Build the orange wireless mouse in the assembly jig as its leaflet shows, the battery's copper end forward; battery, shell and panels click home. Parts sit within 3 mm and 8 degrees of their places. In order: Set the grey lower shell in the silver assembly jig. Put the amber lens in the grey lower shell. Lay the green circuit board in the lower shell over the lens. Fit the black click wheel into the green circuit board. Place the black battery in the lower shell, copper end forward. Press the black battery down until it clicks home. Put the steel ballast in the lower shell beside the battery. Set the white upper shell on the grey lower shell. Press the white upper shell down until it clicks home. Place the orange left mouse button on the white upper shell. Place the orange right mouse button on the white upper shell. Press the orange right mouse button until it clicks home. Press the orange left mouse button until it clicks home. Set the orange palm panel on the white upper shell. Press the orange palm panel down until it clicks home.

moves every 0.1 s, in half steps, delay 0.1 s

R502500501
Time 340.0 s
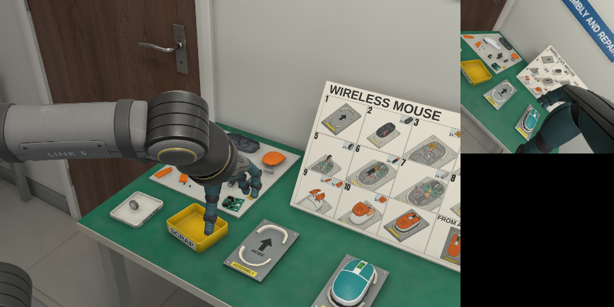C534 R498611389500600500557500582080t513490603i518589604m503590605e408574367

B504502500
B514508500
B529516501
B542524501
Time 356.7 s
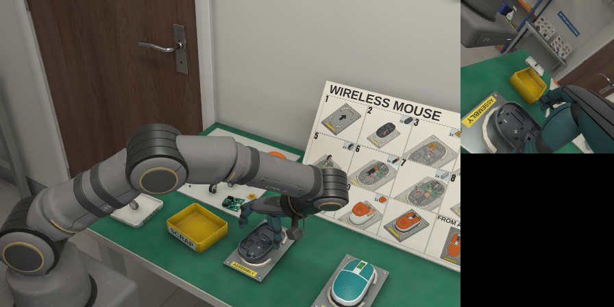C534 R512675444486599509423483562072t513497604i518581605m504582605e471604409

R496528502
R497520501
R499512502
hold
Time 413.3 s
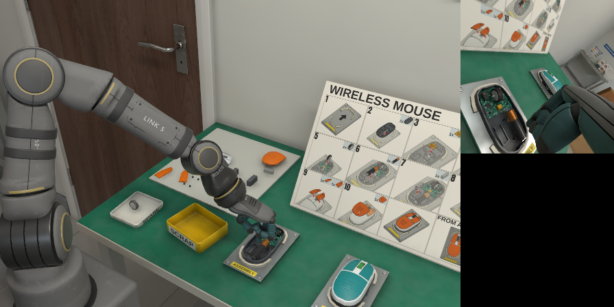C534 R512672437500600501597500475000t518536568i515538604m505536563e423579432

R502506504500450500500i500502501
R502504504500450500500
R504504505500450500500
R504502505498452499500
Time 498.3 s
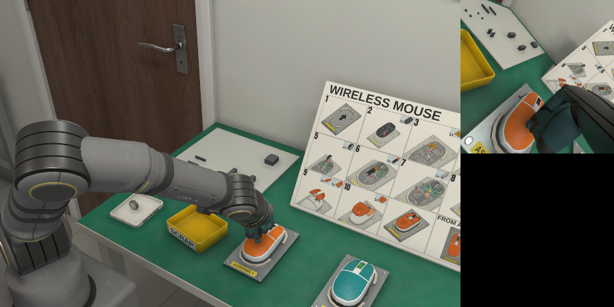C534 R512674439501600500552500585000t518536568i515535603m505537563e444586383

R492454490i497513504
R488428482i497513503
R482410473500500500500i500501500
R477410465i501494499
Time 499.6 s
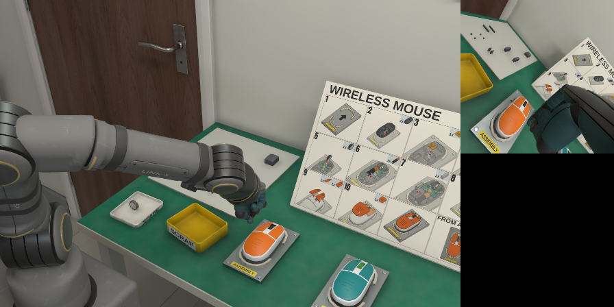C534 R507655432500600500552500585000t518537567i514540604m505537563e427579384

Rt499500507i500505502m500500503
Rt498493525i499522504m499504519
Rt496472536i501535503m498524537
Rt496457529i502541498m499544538
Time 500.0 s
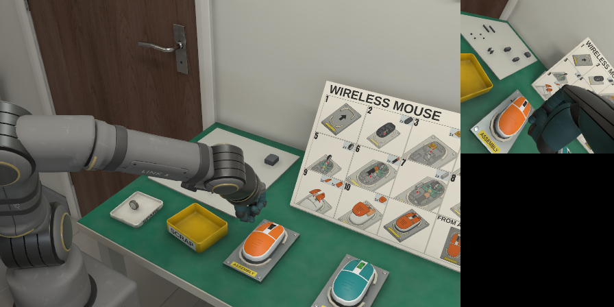C534 R507655432500600500552500585004t516532589i514558608m504540581e427579384

Rt497460515i503530497m500545525
Rt498473502i502518496m499533509
Rt499487498i502509497m500518500
Rm500508499
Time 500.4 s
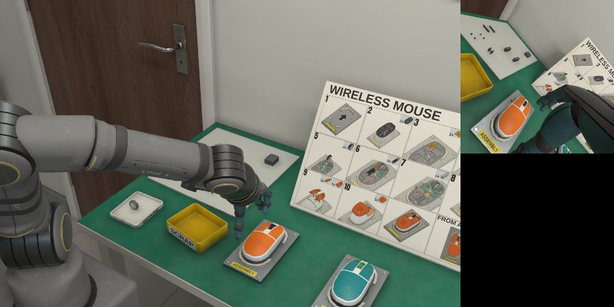C534 R507655432500600500552500585080t513493604i517587605m504584606e427579384

hold
hold
hold
hold
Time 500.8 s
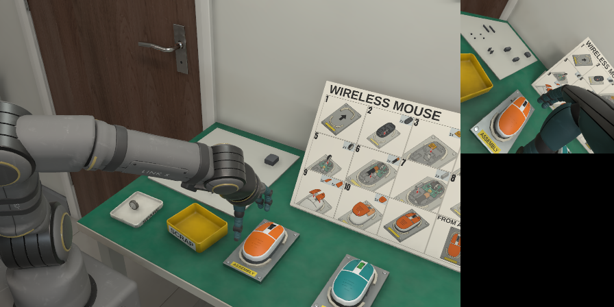C534 R507655432500600500552500585080t513489603i518589604m504589605e427579384

hold
hold
hold
hold
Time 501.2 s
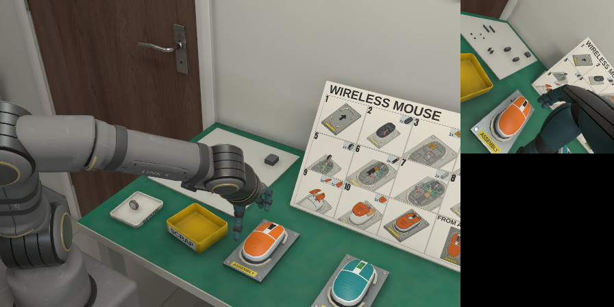C534 R507655432500600500552500585080t513489603i518589604m504589605e427579384

done
